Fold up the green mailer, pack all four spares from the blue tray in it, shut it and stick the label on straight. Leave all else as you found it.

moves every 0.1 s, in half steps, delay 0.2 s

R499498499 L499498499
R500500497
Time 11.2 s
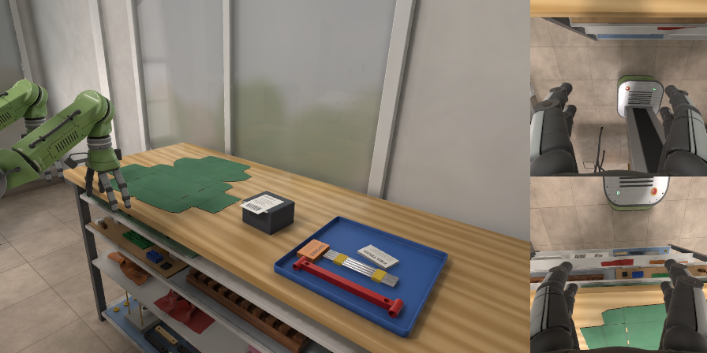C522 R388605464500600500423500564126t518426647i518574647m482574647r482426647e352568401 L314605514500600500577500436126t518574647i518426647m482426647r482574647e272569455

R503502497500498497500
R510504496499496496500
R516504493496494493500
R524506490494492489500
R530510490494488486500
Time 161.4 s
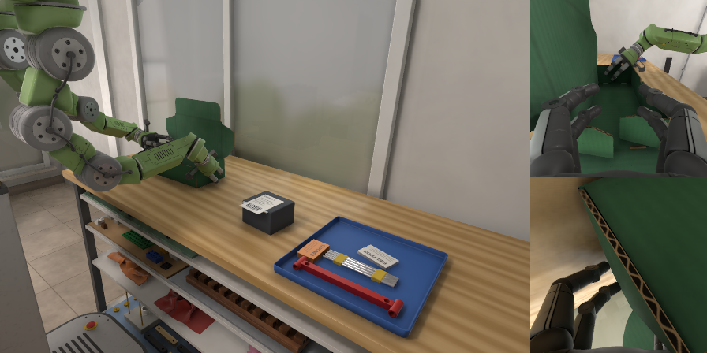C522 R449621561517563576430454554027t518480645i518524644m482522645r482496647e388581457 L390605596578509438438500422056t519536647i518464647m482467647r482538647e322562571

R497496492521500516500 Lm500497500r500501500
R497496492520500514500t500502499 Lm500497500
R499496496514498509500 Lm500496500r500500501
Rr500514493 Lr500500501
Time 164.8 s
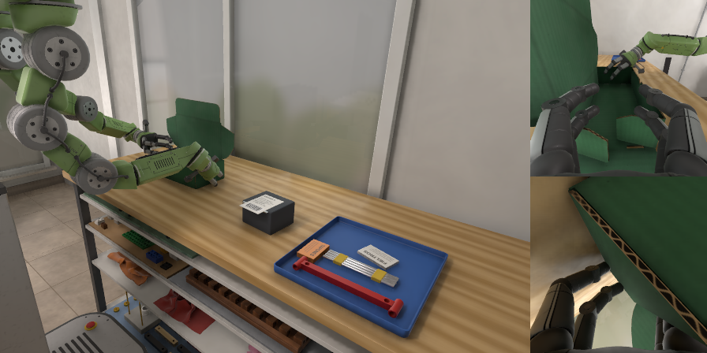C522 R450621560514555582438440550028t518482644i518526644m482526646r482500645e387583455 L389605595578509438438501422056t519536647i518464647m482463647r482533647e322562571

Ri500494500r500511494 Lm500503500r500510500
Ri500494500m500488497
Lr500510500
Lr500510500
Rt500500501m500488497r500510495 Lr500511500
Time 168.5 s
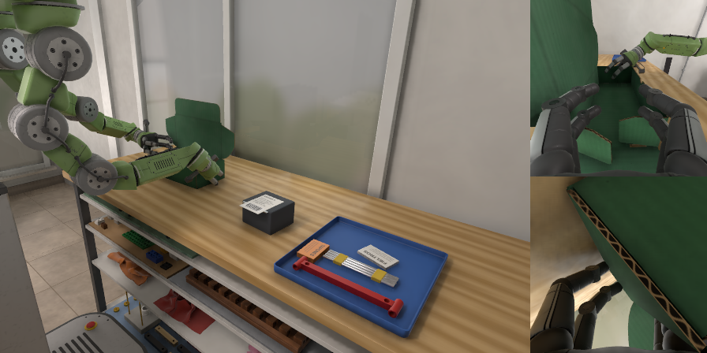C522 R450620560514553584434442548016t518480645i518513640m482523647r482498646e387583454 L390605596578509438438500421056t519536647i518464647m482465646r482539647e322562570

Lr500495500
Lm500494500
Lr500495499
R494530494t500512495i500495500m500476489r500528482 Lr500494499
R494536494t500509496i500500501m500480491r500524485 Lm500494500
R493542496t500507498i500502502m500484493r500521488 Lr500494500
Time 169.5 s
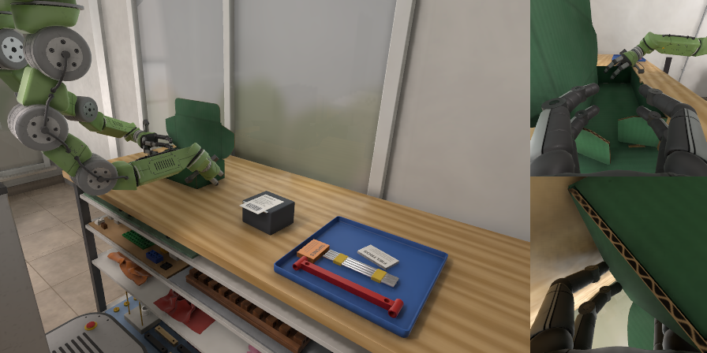C522 R450620560514552584433442547026t518480644i518522643m482523647r482498646e387583455 L389605595578509438438500422056t519536647i518464647m482462646r482536647e322562570

Rt500502500m500491496 Lm500498501
Ri500496500r500514493 Lm500499501
R492566494t500501500 Lm500501500
Rm500492497
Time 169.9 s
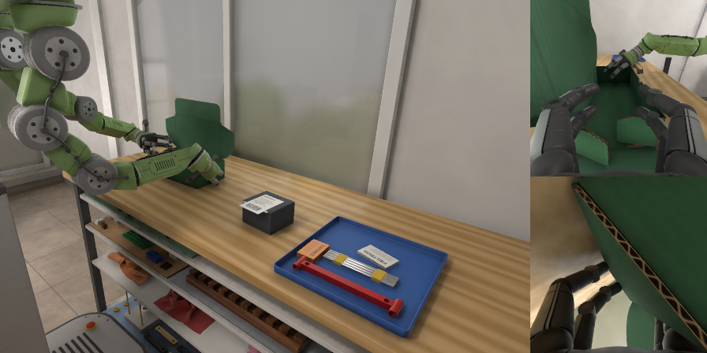C522 R450620560513552584432443546031t518480644i518527644m482524646r482498646e387583455 L389605595578509438438500422056t519536647i518464647m482460647r482535647e322562571

Lm500502500r500498500
Ri500494500r500513494
Lm500502500
Lr500498500
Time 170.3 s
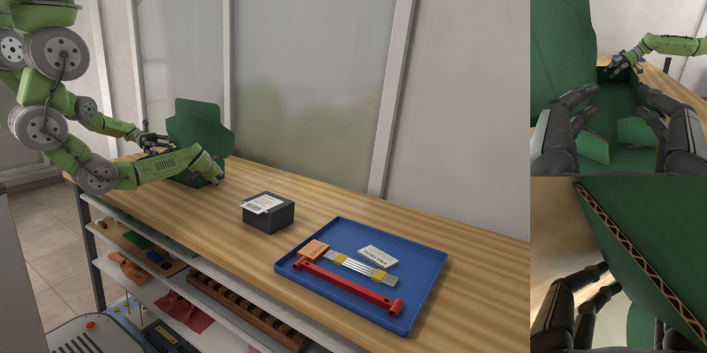C522 R450620560513552584432443546033t518480645i518529644m482524646r482498646e388583455 L389605595578509438438500422056t519536647i518464647m482462647r482535647e322562571

hold
Lm500502500r500499500
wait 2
R492566494 Lr500499499
R492568494
hold
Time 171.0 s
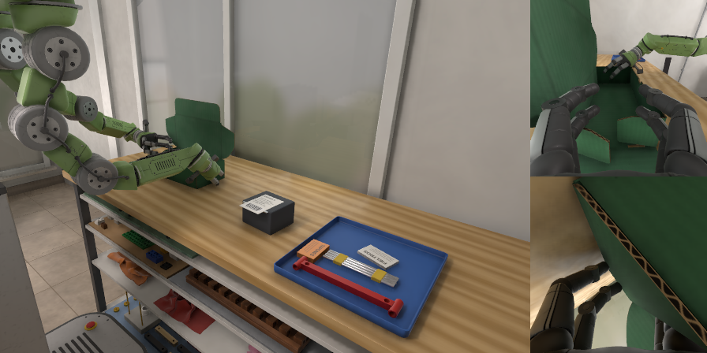C522 R450620560513552584432443546034t518480645i518529644m482524646r482498646e388583455 L389605595578509438438500422056t519536647i518464647m482463647r482536647e322562571

R492570494 Lm500502499r500499500
R492572494
hold
R492574494 Lr500500501
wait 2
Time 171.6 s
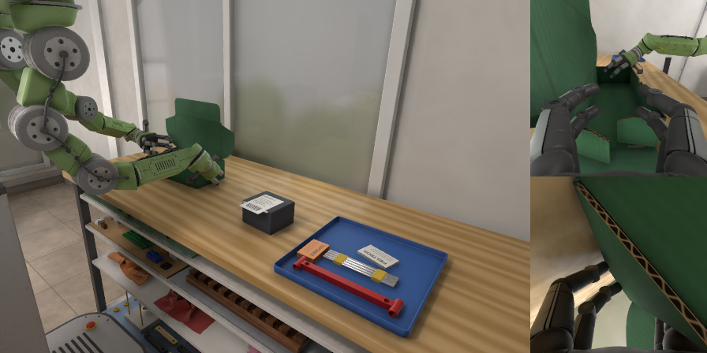C522 R450620561513552585431443545034t518480645i518530644m482524646r482498646e388583455 L389605595578509438438500422056t519536647i518464647m482464646r482535646e322562571

hold
Lm500501501
hold
hold
Lm500502500r500500501
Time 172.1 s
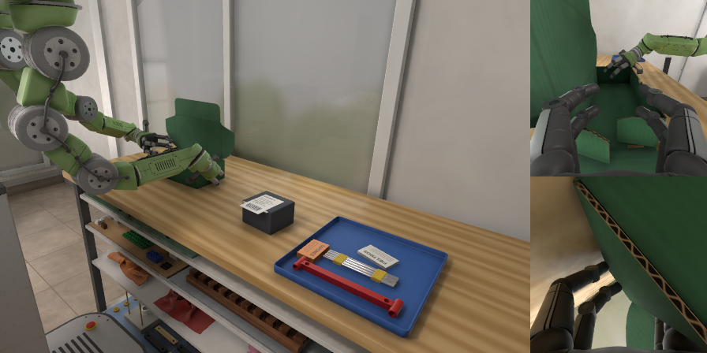C522 R450620561513552585431443545034t518480645i518530644m482524646r482497646e388583455 L389605595578509438438500422056t519536647i518464647m482464646r482536647e322562571

hold
hold
hold
Lm500502500
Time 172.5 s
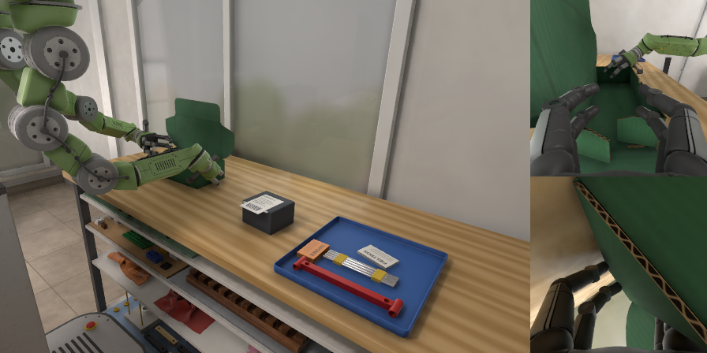C522 R450620561513552585431443545034t518480645i518530644m482524646r482497646e388583455 L389605595578509438438500422056t519536647i518464647m482464647r482536647e322562571

R490570493t500507498i500483497m500483494r500521488 Lr500500499
R490562493t500515494i500472492m500472487r500531479
R492552494t500516493i500471491m500470486r500533477
R492544494i500478493 Lm500502500
R493536493i500487496
R493528493t501516493i500492499
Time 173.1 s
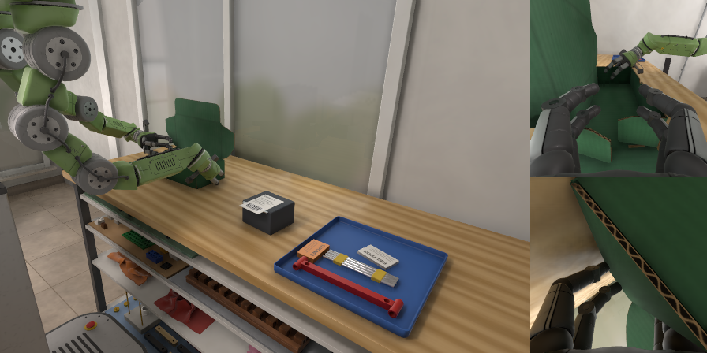C522 R450620561513552584432443546019t518481644i518515640m482523646r482497646e387583455 L390605595578509438438500422056t519536647i518464647m482465647r482537646e322562571

R493524493 Lm500499499r500497500
Lm500497499r500496500
Lm500496500r500495500
hold
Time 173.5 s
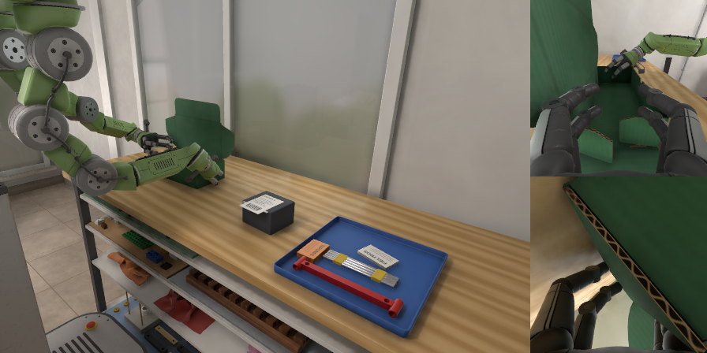C522 R450620560515552584435441548014t518481644i518510639m482523646r482498646e386583454 L390605596578509438438500422056t519536647i518464647m482468647r482539646e322562571

Lm500495500r500494500
Lm500495500
Lr500494500
Lm500495501r500494500
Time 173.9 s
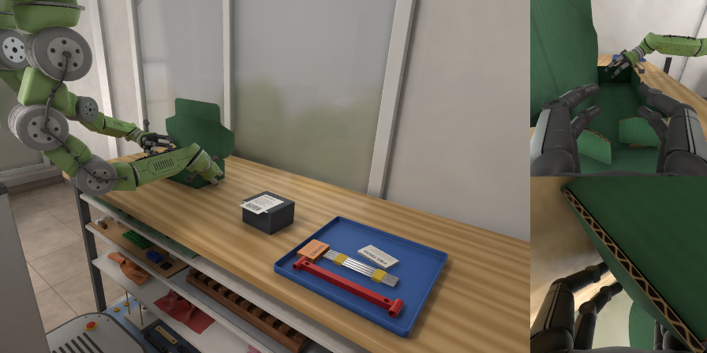C522 R450620560515552584436440548014t518480644i518510639m482524646r482498646e386583454 L390605596578509438438500422056t519536647i518464647m482466646r482538646e322562570

Lr500493500
R493526496
R493532496 Lm500496500
R493536496 Lm500496500r500493500
R494542494
R494548494
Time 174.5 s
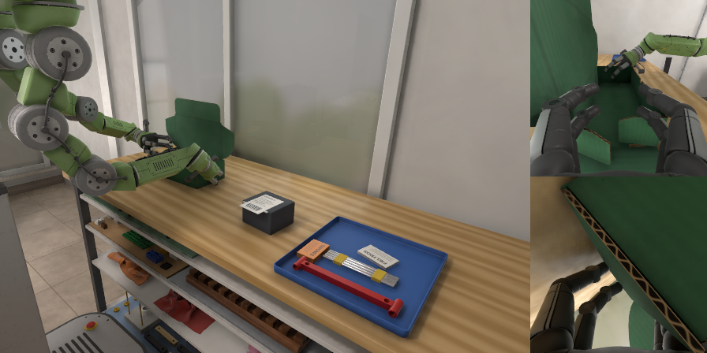C522 R450620560515552584435441548014t518480644i518510640m482524646r482498646e386583454 L390605596578509438438500422056t519536647i518464647m482464647r482537647e322562570

R494554494
R494560494
R496566493 Lm500498500
R494570492
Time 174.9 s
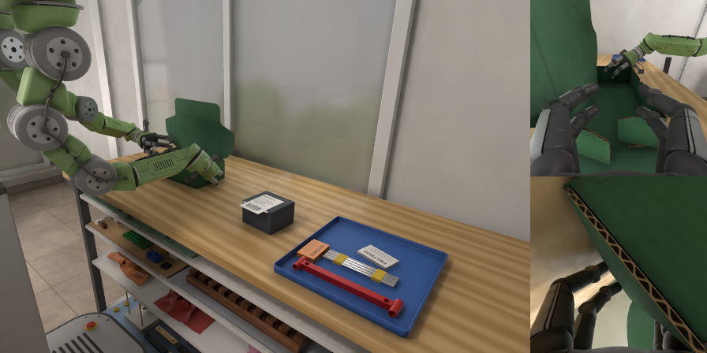C522 R450619560515551585434441547015t518480644i518511640m482523646r482497646e386583454 L390605595578509438438500422056t519536647i518464647m482463647r482536647e322562570

Lm500499500
hold
Lm500499500r500496500
Lm500500499
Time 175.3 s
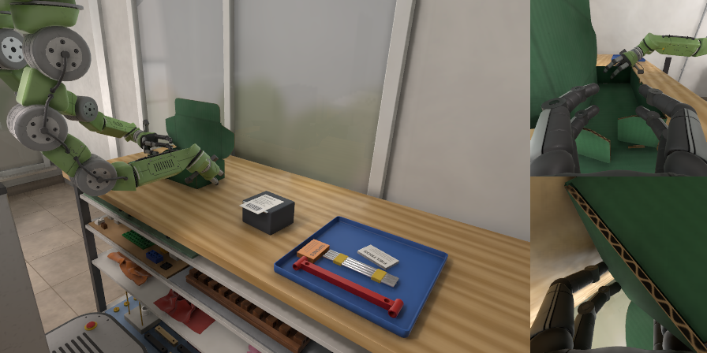C522 R450619561514550585432442545016t518479644i518511640m482521646r482496647e387583454 L390605595578509438438500422056t519536647i518464647m482462647r482535647e322562571

Lm500501500
Lr500496499
hold
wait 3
R496572493t500515494i500494499m500475488r500532479 Lr500497500
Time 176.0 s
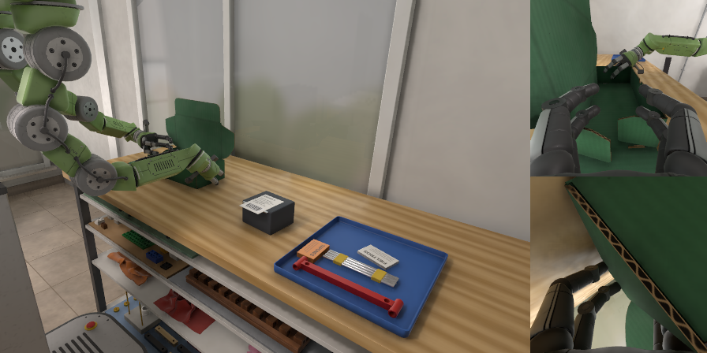C522 R450619561514550585432442545016t518479644i518511640m482521646r482496647e387583454 L390605595578509438438500422056t519536647i518464647m482464647r482535646e322562571

R496574493t500514495i500496500m500477489r500530481
Rt500513495i500497500m500479490r500529482
R494576492t501512496i500497500r500528483
Rt501511496m500480491r500527484
Ri500495499m500481491
Ri500495499
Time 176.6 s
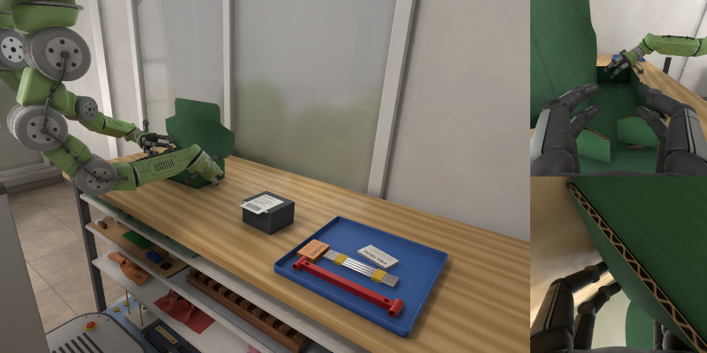C522 R450619561514550585432442545021t518479644i518516642m482522646r482496646e387583454 L390605595578509438438500422056t519536647i518464647m482463647r482535646e322562571

Rm500482492r500526485 Lm500501500r500498500
hold
hold
Rt500510497r500525485
Lr500499501
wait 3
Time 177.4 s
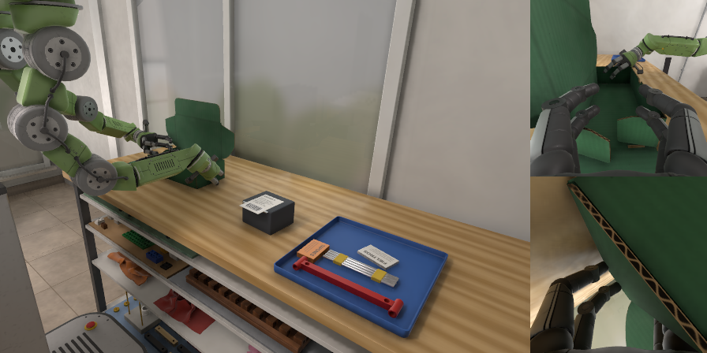C522 R450619561514550585432442545023t518480644i518518642m482522646r482496646e387583455 L389605595578509438438500422056t519536647i518464647m482463647r482535647e322562571

hold
Rt500508497i500495500m500484493r500523487
Rt500507498i500497500m500485493r500522488 Lm500502499r500499499
Rm500486494r500521489
Rt500506498i500496500m500487494r500520489
R493574493i500495500 Lm500501500
Ri500495500r500519490
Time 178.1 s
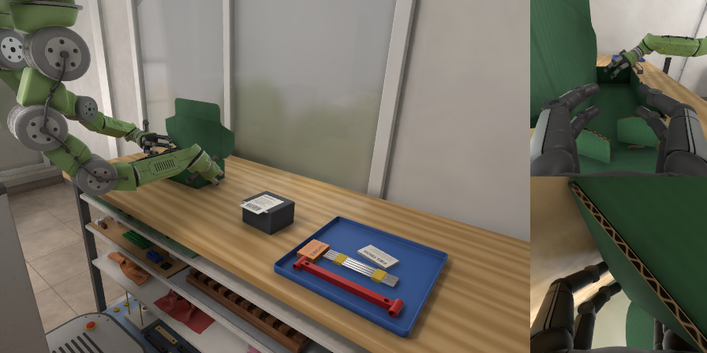C522 R450619561514551585432442545026t518480644i518522643m482523646r482497646e387583455 L389605595578509438438500422056t519536647i518464647m482465646r482535646e322562571

Rt500505499m500487495
hold
Rm500488495 Lm500501501
Lr500500501
Lm500501501
Lm500501500
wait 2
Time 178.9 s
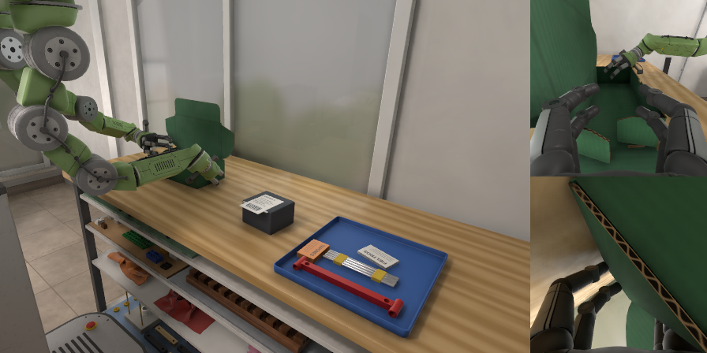C522 R450619561514551585432442545028t518480644i518524644m482523646r482497646e387583455 L389605595578509438438500422056t519536647i518464647m482464647r482536647e322562571

hold
R493566493t501509497i500487497m500481492r500524486 L504518499t500505500i500494500m500496500r500506500
R493556493t501510496i500486496m500480491r500525485 L506518500t500511500i500489500m500488500r500513500
R493546493i500486497 L506518500499500501500t500516500i500484500m500481499r500521499
R492538494i500490498 Lt500517500i500483500m500473498r500528498
R492528494 L503518494t500516500i500484500m500469496r500532496
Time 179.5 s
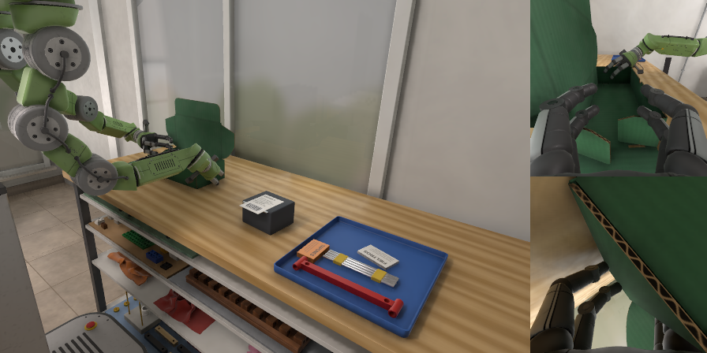C522 R450620561514551585433442546023t518481644i518519642m482523646r482498646e387583455 L390605596578509438438500422071t519543647i518457647m482460647r482540647e322562571

R492520494 L501518493499500501500m500473496r500531495
R492518494 L501518490m500480495r500527493
L499518490r500522493
Lm500492497
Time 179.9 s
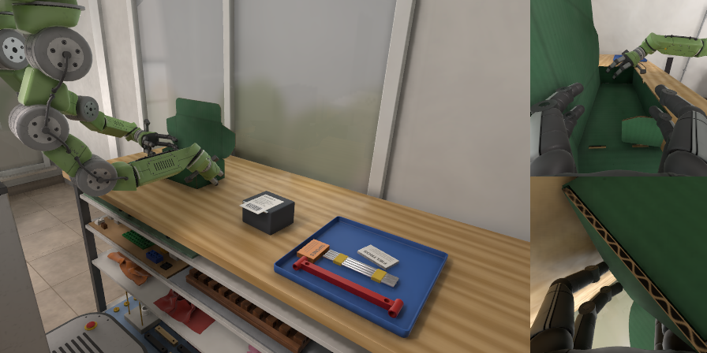C522 R450620560514551585436439548020t518480644i518516641m482525646r482499645e386584454 L391605597579509439439500421105t519561647i518440647m482435646r482559647e322562571

L496516490501502499500i500499500m500494497
L497516492501500499500m500496498r500514495
Lm500497498r500513495
L497516492m500497499r500511496
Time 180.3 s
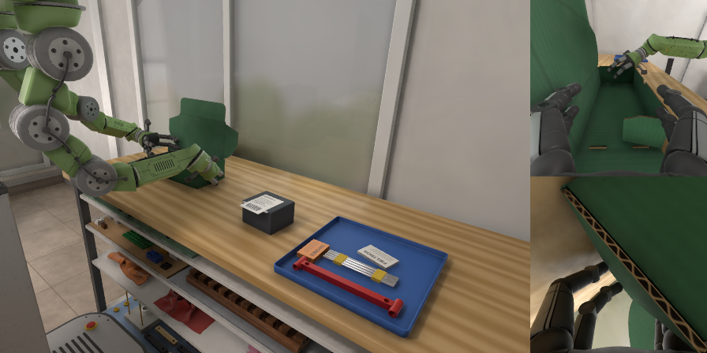C522 R450620560514551585436439547020t518480644i518516641m482525646r482499646e386584454 L391605597579509439439499421108t519562647i518439647m482431646r482567646e322562571

Lr500509496
L499514490m500497499
L499514490503500497500m500497499r500507497
L500512492m500498499r500506498
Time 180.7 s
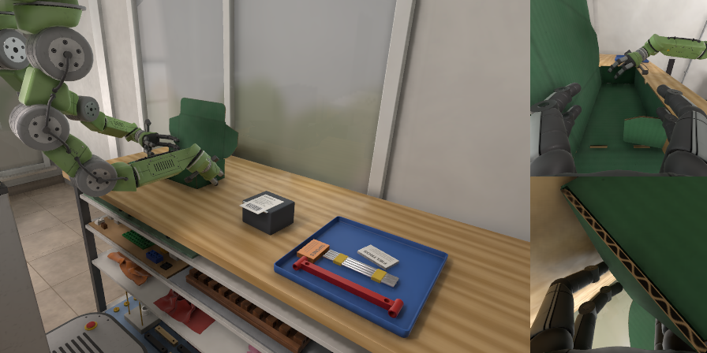C522 R450620560514551585436439547020t518480644i518516641m482525646r482499646e386584454 L391605598580509440440498420109t519562647i518438647m482434646r482568646e322562571

Lr500505498
L499512493m500498499r500504499
Lm500497498r500503499
L500512492m500497498r500501499
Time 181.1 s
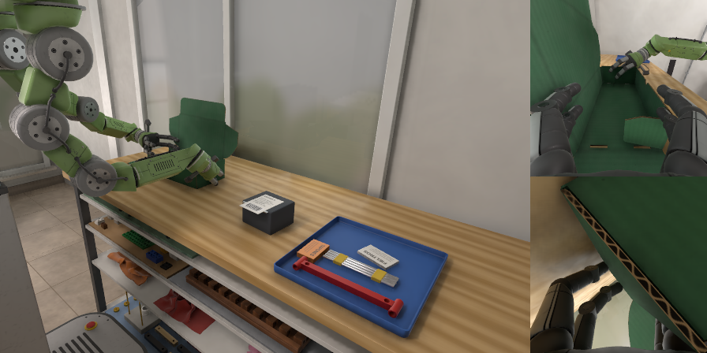C522 R450620560514551585436439547020t518480644i518516641m482525646r482499646e386584454 L391605598580508441441497419109t519562647i518438647m482437647r482568645e322562571

Lr500500499
Lr500499500
Lr500498501
Lm500495499r500498501
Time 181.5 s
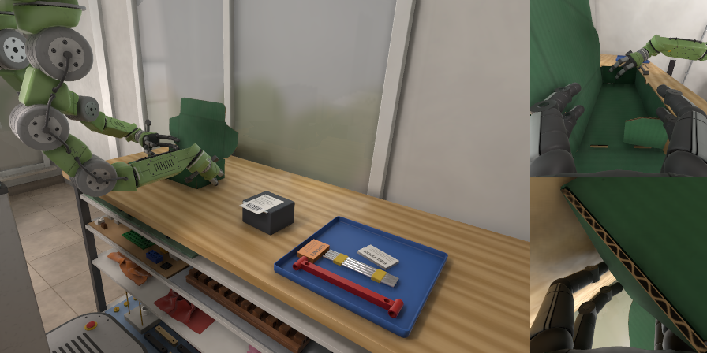C522 R450620560514551585436439547020t518480644i518516641m482525646r482499646e386584454 L391605598580508441441497419108t519562647i518438647m482439646r482567645e322562571

R492516494 Lr500497502
R492512494 Lr500496502
R492508494
R493506496 Lm500496500r500494502
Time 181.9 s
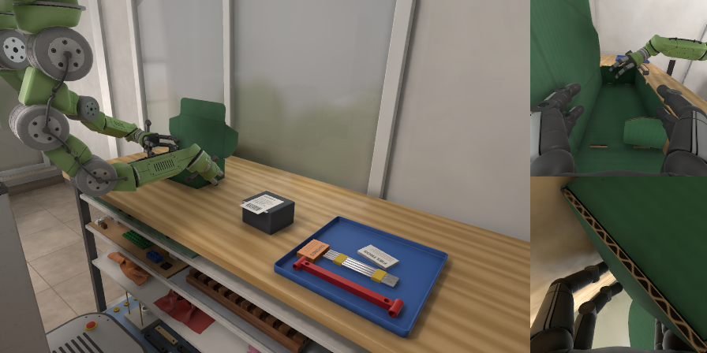C522 R450620560514551585436439547020t518480644i518516641m482525646r482499646e386584454 L391606598580508441441497420108t519562647i518438647m482438646r482566645e322562571

R493506496 L499510490
Ri500496500r500525484 L497510489r500493502
L496510487m500496499r500492502
L496510487r500492502
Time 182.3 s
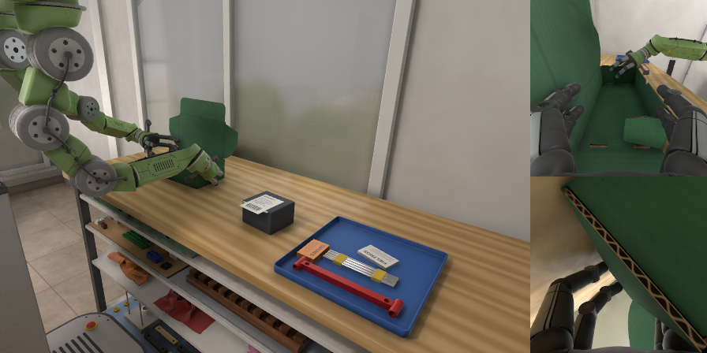C522 R450619560514551585436439547020t518480644i518515641m482525646r482498646e386584453 L391606598580509441441497420108t519562647i518438647m482438647r482566646e322562571

R494508497 Lr500492501
Lm500499499
Lr500493501
hold
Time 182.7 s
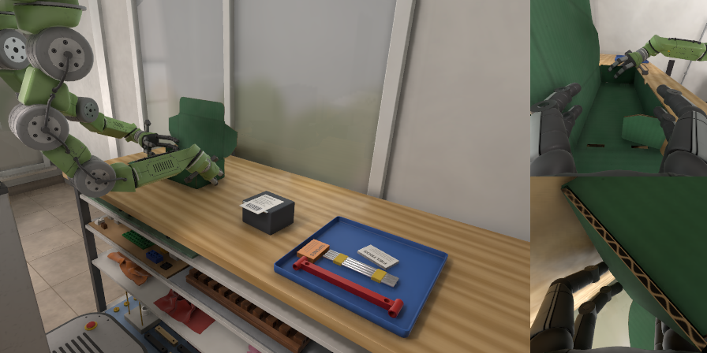C522 R450619560515550586435439546021t518480644i518516642m482525646r482499646e385584453 L391606597580509440440496420108t519562647i518438647m482435646r482563647e322563570

Lm500499500
Lm500500501
L497506494507500496500
L494478497508500500500m500501500
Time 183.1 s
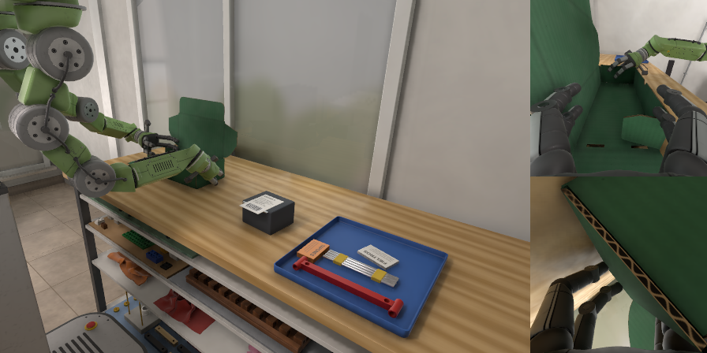C522 R450619560515550586435439546021t518480644i518516642m482525646r482499646e385584453 L391606597580509440440496420108t519562647i518438647m482436646r482562646e322563570

L489448500511500503500m500502500
L476444507517498511500
Ri500496499 L465464513521498521500
Rt500508497 L459480518521500527500r500502500
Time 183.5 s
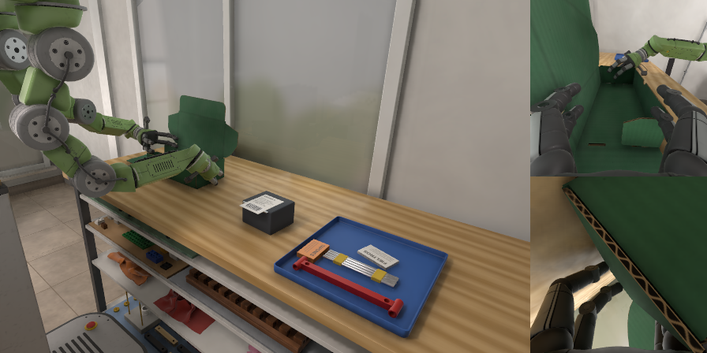C522 R450619560514549586436439546017t518482644i518514642m482524646r482499646e385584453 L389599597579514441441498420108t519562647i518438647m482439647r482557647e319563564

Ri500498500m500478492 L458490523523500528500r500505500
Ri500499500 L456502527521500530500r500505499
Rt500506498 L455512531521500530500
Rm500477491 L455516534521500530500
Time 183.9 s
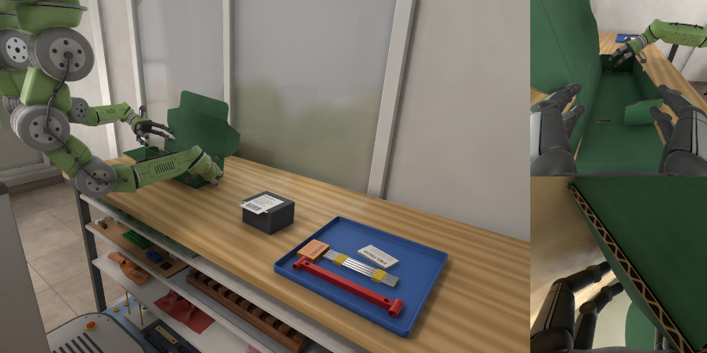C522 R449619560512548587435438544013t518483643i518512641m482524646r482500645e386584453 L381597602575538446442500419108t519562647i518438647m482439647r482560648e316561562

L455516534521502530500
L455514534521500530500
L458514531520500528500
L473510518513500518500
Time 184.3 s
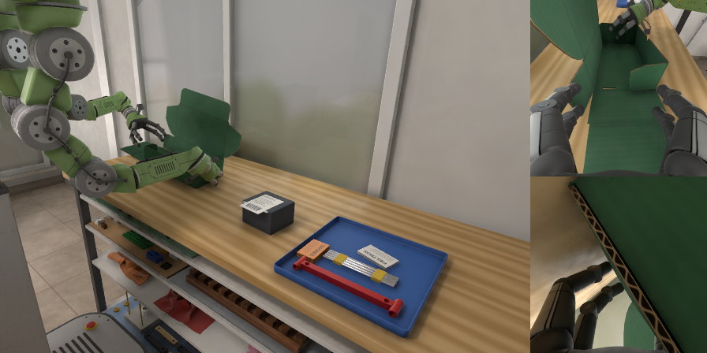C522 R449619560512548587435437543012t518484643i518512641m482524646r482501645e386584453 L371601610564561453441499419108t519562647i518438647m482438647r482562647e315558564

hold
Ri500499499
Rt500503499
hold
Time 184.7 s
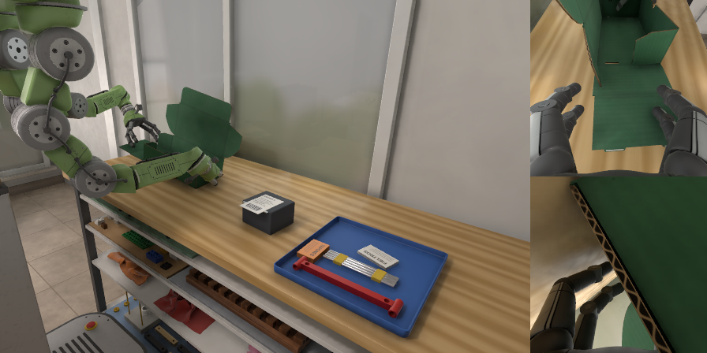C522 R449619560512547587435437543011t518485643i518512641m482524645r482501645e385584453 L366603614557571458442499419108t519562647i518438647m482438647r482562647e315558564

hold
hold
L501500496
hold
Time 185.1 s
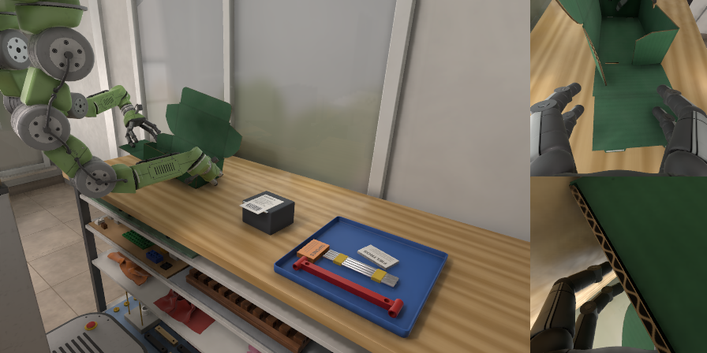C522 R449619560512547587435437543011t518485643i518512641m482524645r482501645e385584453 L366603614557571458442499419108t519562647i518438647m482438647r482562647e315558564

hold
hold
R494504497499502493500 L493510507503500503500t500493500i500505500m500505500r500494500
R492504500492506486500 L484522516507500507500t500488500i500510500m500511500r500489500
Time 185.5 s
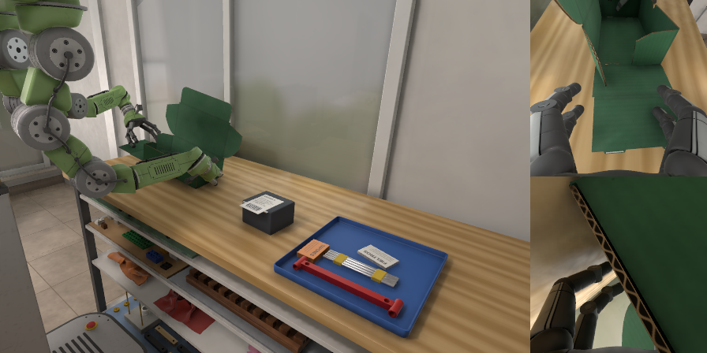C522 R449619560512547587435437543011t518485643i518512641m482524645r482501645e385584453 L366603613557571458442499419108t519562647i518438647m482438647r482562647e315558564

R490504501490506482500 L480528520508500509500t500488500i500511500m500512500r500488500
R490500501492506483500m500478492 L482528521508500509500i500509500m500505500r500495500
R492500500492506483500e494498494 L482530521507500510500i500504500m500505500r500496500e501514513
R493498501492506483500 L484528518507500510500t500507500i500502500r500496500
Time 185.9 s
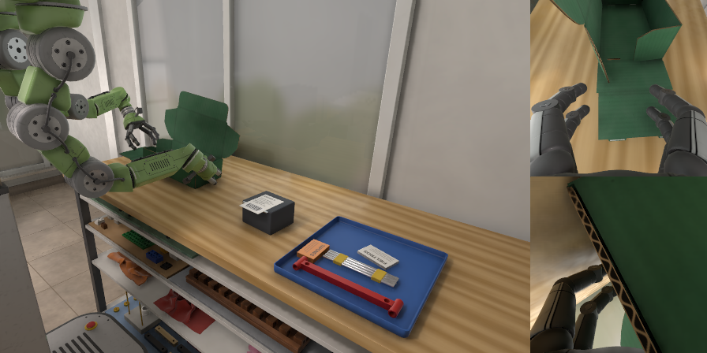C522 R448620561521552583431448550010t518485643i518511641m482524645r482502645e383584451 L363609618553575461441500419084t519549647i518449647m482449647r482551646e315559566

L497528511507500510500t500499501i500512500m500515500r500485500
R499498499500502497500 L513530507508500509500t500499500i500501500m500501500r500499500
L518532504507500507500t500494499i500505500m500504500r500496500
L517530503507500507500t500498499i500495500m500494500r500506500
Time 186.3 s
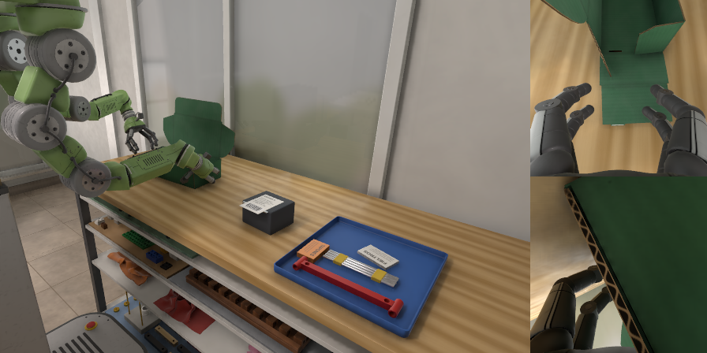C522 R447620561527554580428456554010t518485643i518511641m482524645r482502645e382583450 L362616621548580465441500419078t519550648i518457647m482458647r482542647e316562568

L513516501
hold
hold
hold
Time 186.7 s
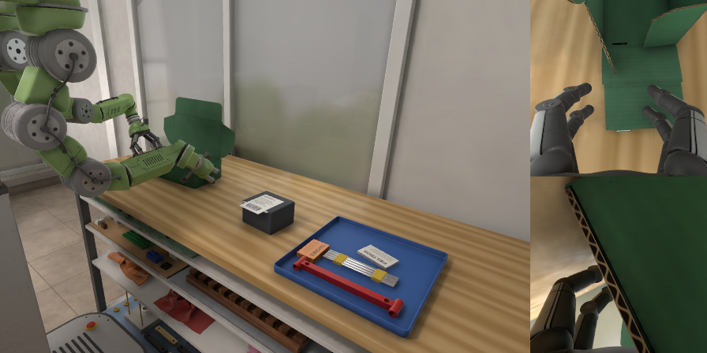C522 R447620561527554580428456554010t518485643i518511641m482524645r482502645e382583450 L365620622545583467441500419079t519548647i518453647m482453647r482547647e318563568

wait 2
R500500497 L499498499
hold
Ri500499500
R500498497
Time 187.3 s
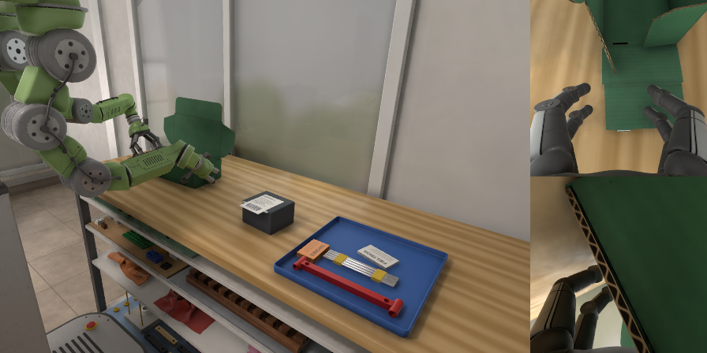C522 R447620561527554580428456554010t518485643i518511641m482524645r482502645e382583450 L365620622545583467441501419080t519548647i518452647m482452647r482548647e318563568

hold
L501500493500498503500
L507504479503494506500
L514510460506492508500
L521510453506492511500
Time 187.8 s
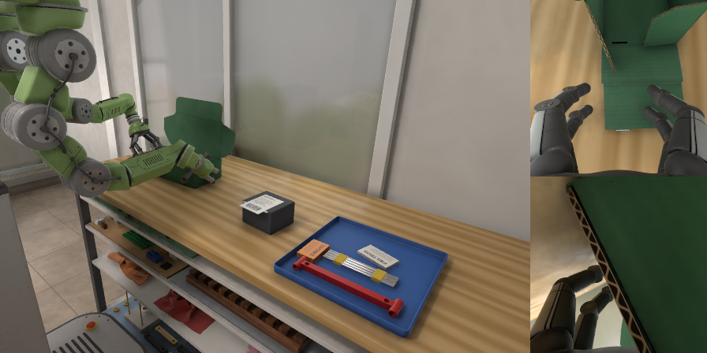C522 R447620561527554580428456554010t518485643i518511641m482524645r482502645e382583450 L365620622545583468442500419080t519548647i518452647m482452647r482548647e318563567

L526508455507494513500
Rt500502499 L528504455507496513500
L527504453507498513500
L526502455508500511500
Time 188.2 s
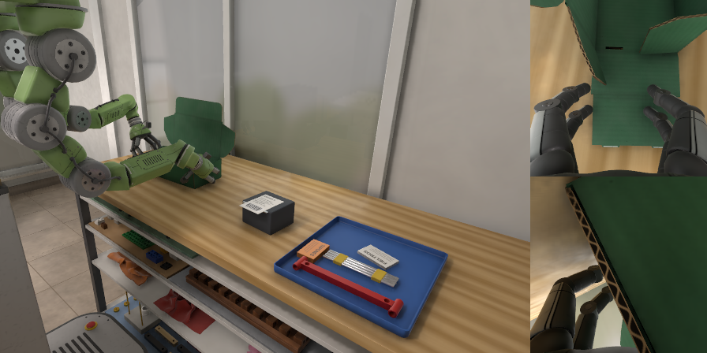C522 R447620561527554580428456554010t518485643i518511641m482524645r482502645e382583450 L368622614540588474446500416080t519548647i518452647m482452647r482548647e319569557

L524502453508502514500
L527500456508500514500
L534500460510500516500
L540502466511500517500
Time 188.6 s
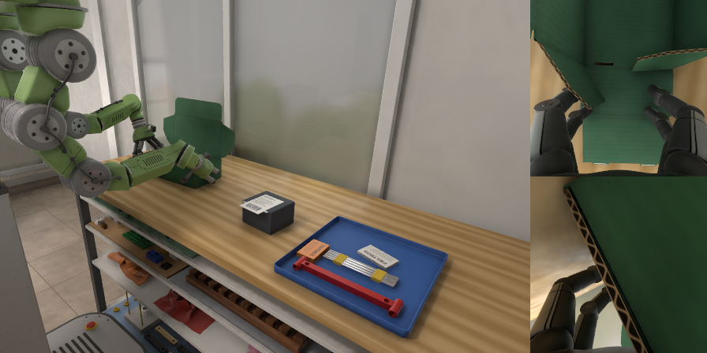C522 R447620561527554580428456554010t518485643i518511641m482524645r482502645e382583450 L374623604530593481447500415081t519548647i518452647m482452647r482548647e322573546

Rm501478492 L544504470510500518500i500501499
Rm501478492 L545504472508500517500
Ri501499499m501478492 L545504472510502516500
Rt500502500i501499499m501478492 L547504470511502517500i500499500
